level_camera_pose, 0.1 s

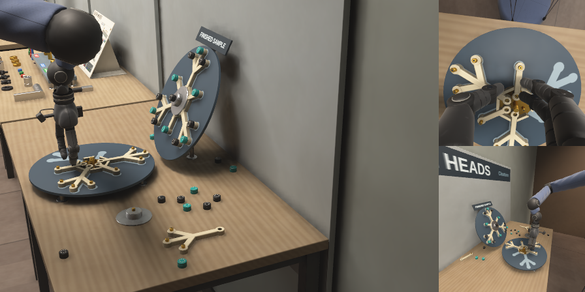R -467 730 1685, -1 100 5, -43 -5 90, 30, tips 0 -27 176, 15 25 178, -15 25 178. Base. Camera 822, -1 39 92, 100 2 0
R383682671499600505457495590030t500500500i500500500m500500500 B500500500

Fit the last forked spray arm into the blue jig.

R395681662498600505457495590030
